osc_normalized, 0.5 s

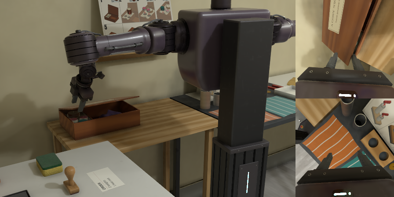R 410 -420 964, 9 19 -98, 90 -43 0, 81. L 395 476 956, 47 17 -87, -82 -29 -50, 45. Camera -1015 701 1426, 89 -35 -30, -37 -93 -1

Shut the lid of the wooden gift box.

[0.000, 0.000, 0.000, 0.000, 0.000, 0.000, -0.47, -0.036, 0.000, -0.286, 0.005, 0.004, -0.001, 0.12]
